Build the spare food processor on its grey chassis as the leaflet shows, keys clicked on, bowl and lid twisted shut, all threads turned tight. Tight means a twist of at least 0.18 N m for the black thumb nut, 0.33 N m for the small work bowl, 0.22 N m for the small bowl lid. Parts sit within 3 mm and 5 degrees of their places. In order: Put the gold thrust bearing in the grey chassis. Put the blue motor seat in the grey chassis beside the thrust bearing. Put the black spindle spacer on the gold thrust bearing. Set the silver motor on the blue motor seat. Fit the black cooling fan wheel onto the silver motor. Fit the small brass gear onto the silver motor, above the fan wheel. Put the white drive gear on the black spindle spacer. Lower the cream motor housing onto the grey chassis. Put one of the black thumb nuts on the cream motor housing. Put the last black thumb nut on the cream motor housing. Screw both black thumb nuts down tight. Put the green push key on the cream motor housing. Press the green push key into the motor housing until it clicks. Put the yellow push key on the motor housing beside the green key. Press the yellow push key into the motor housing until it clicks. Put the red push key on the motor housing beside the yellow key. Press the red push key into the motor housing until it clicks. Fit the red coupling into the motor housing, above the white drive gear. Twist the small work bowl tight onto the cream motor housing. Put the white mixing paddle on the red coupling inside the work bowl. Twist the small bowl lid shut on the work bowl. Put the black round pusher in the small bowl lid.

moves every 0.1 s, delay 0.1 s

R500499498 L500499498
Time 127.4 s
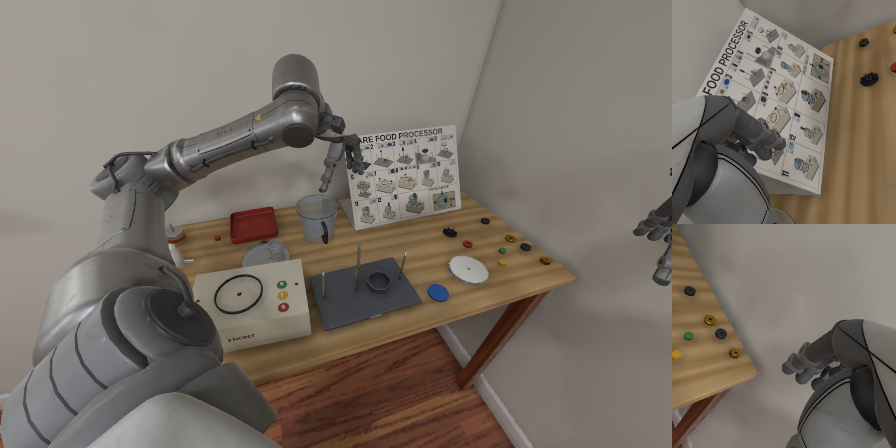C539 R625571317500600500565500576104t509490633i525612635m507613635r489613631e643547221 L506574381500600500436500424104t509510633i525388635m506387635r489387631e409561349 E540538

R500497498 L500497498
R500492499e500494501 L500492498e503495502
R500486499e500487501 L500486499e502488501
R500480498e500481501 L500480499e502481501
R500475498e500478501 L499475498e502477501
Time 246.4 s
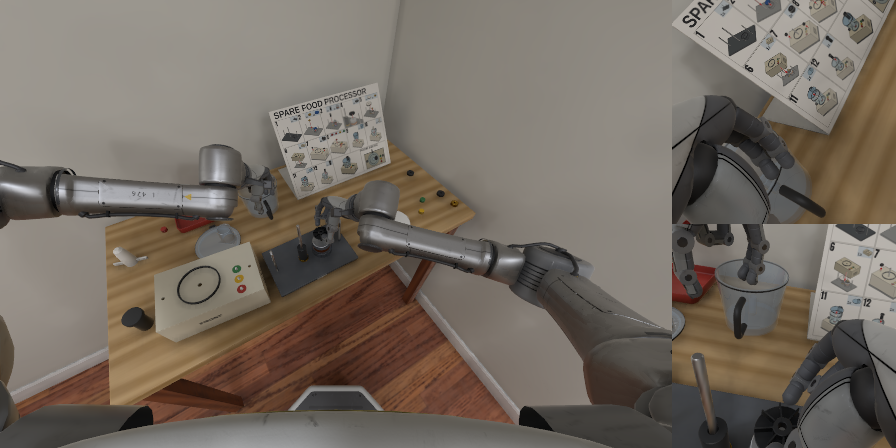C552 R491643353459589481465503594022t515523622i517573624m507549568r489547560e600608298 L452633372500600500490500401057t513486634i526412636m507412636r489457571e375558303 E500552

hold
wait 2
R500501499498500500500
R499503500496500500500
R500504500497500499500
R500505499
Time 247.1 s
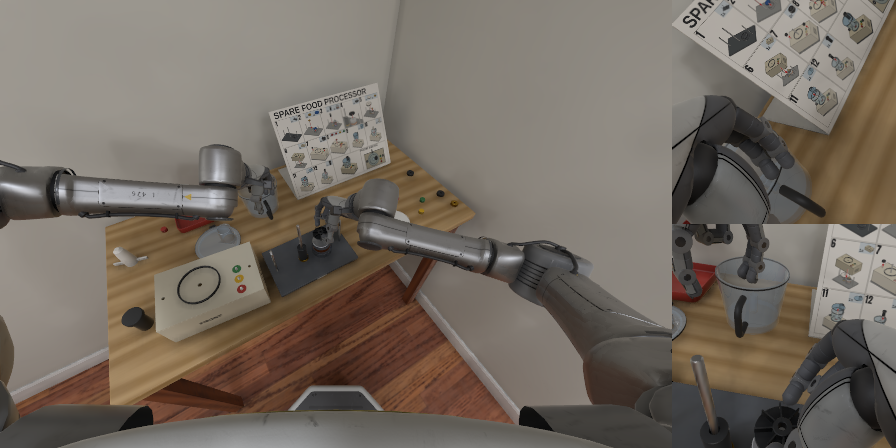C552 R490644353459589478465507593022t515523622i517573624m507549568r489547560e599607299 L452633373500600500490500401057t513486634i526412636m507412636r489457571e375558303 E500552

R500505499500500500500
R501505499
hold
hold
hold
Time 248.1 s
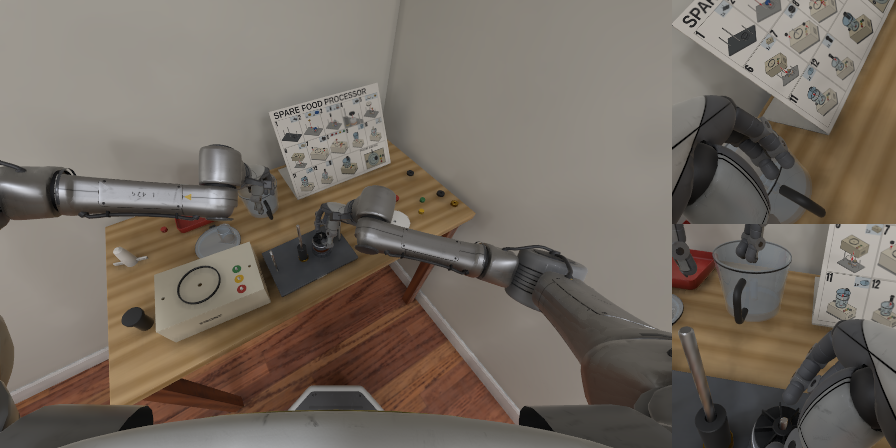C552 R490651353459589477465508593022t515523622i517574624m507549568r489547560e598610297 L452633372500600500490500401057t513486634i526412636m507412636r489457571e375558303 E500552

hold
hold
hold
Rt500504499i500496499
Rt500501500i500499500
Rt500499500i500501500
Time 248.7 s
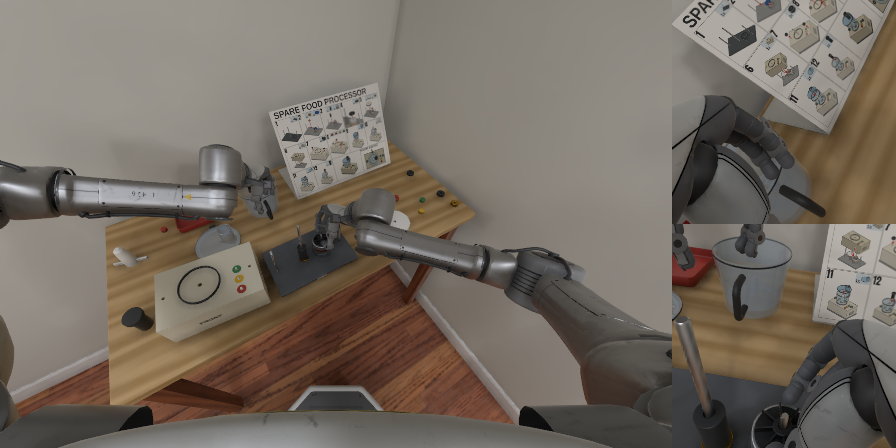C552 R490652353459589478465508593022t515523622i517574624m507549568r489547560e598611297 L452633372500600500490500401057t513486634i526412636m507412636r489457571e375558303 E500552

hold
Rt500498500i500502500
Rt499496500i499506500m500499504r500498504
Rm500499506r500499505
Rt500499500m500500506r500499506
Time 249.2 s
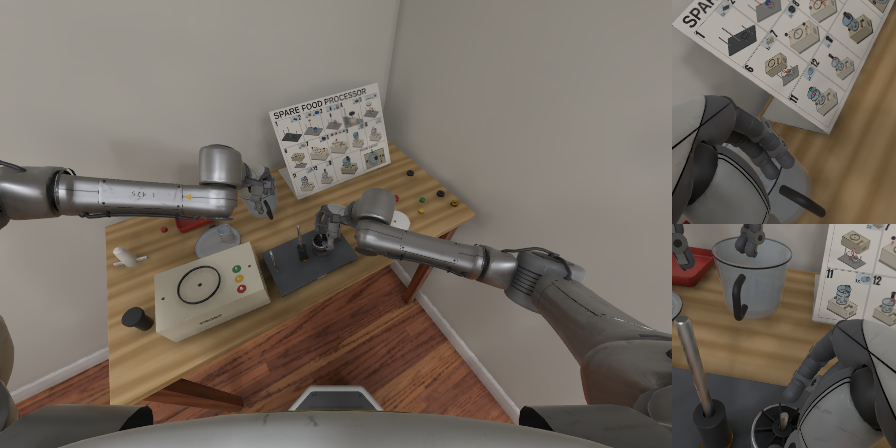C552 R490652353459589478465508593028t515519622i517579624m507548571r489545563e598611297 L452633373500600500490500401057t513486634i526412636m507412636r489457571e375558303 E500552

Rt500501500m500500506r500499506
Rm500499506r500499505
R500494499m500499505r500498504
R500484499
R501478499
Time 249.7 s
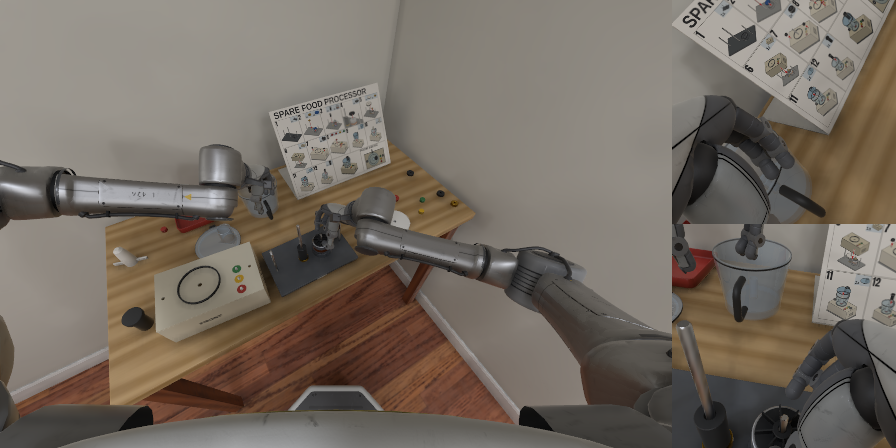C552 R490649353459589478465507593027t515520622i517580624m507547580r489543571e598610297 L452633372500600500490500401057t513486634i526412636m507412636r489457571e375558303 E500552

R501478498r500500501
R501483498
R500491499
hold
hold
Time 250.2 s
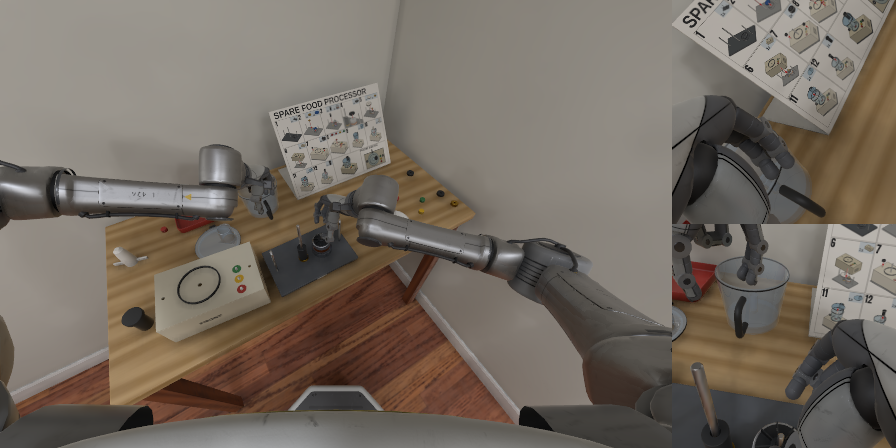C552 R490642353459589478465508593027t515520622i517580624m507547580r489543571e599607299 L452633372500600500490500401057t513486634i526412636m507412636r489457571e375558303 E500552

hold
Ri500502501m500500501
Rt499495506i501509507m499501512
Rt496484511i504520511m498511534
Rt495475510i504526509m499541550
Rt496477505i507520504m501556541
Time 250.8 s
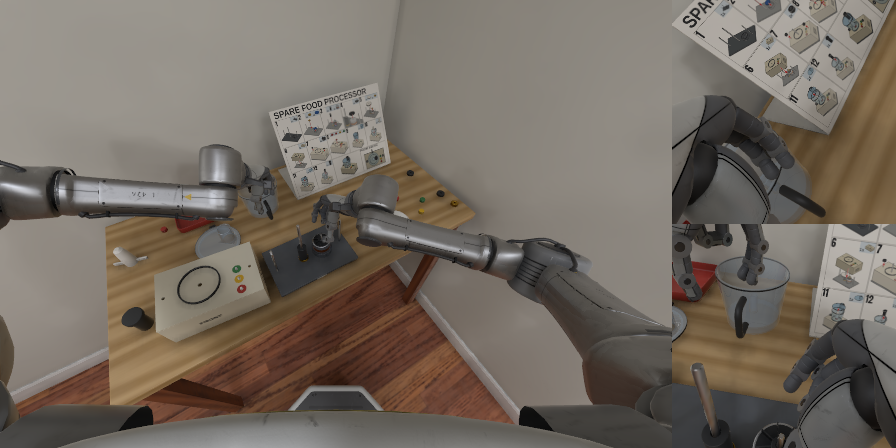C552 R490642353459589478465508593060t511505633i519602635m505559617r489543571e599607299 L452633372500600500490500401057t513486634i526412636m507412636r489457571e375558303 E500552

Ri506509500m502547518
Rt499494499i504503500m501529503
Rm500513499
hold
R503491500t500503500i501498500m500493500
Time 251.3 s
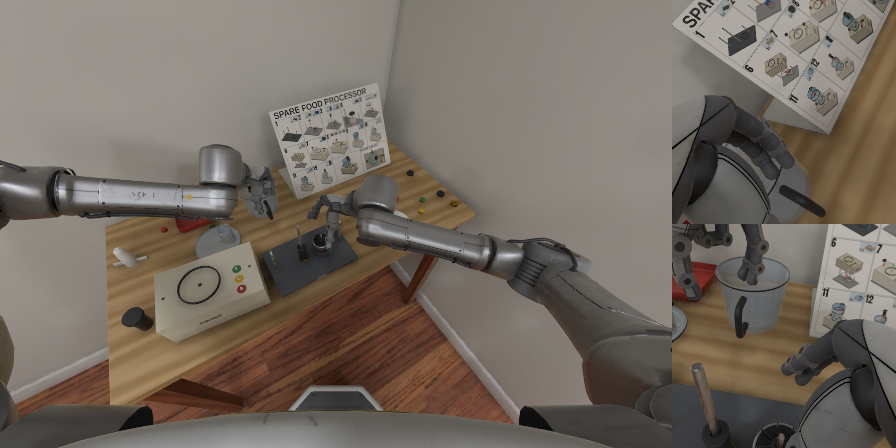C552 R490642353459589478465508593104t509491633i525611635m507612635r489543571e599607299 L452633372500600500490500401057t513486634i526412636m507412636r489457571e375558303 E500552

R507476501500501499500t501507500i501495500m500488500e506485509
R517468505500503498500t501509500i500492500m500488500e513478510
R532470510501505496500t502510500i500495498m500490500e521476506
R544480514501507495500t502510500i500497498m500490500e525479499
R549492516501508494500t502510500i500496499m500489500e526483494
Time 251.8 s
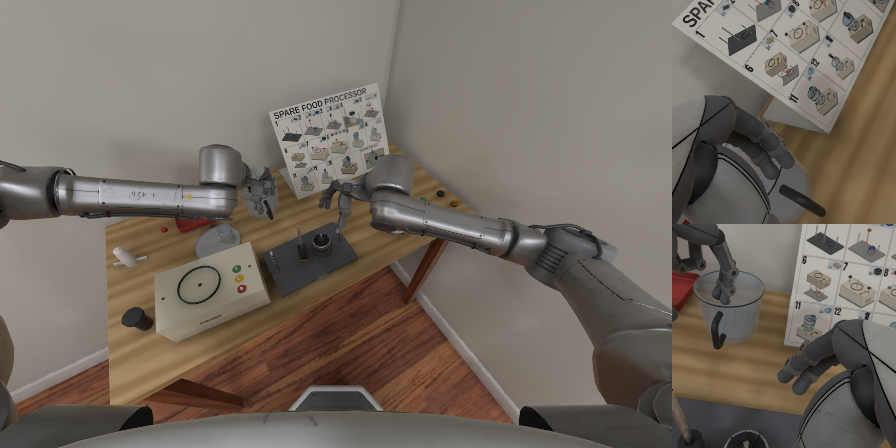C552 R503630357462591482473508596078t511504634i525600635m506595635r489543571e608597301 L452633372500600500490500401057t513486634i526412636m507412636r489457571e375558303 E500552

R551502517501508494500t502511500i500493500m500489500e525486491
R550508517501508494500t502511500i500490500m500489500
R550510518501509494500t502511501i500490500m500489500
R549511518501509493500t502510501i500489500m500495500
R549511517502508493500t501509500i500489500m500495500
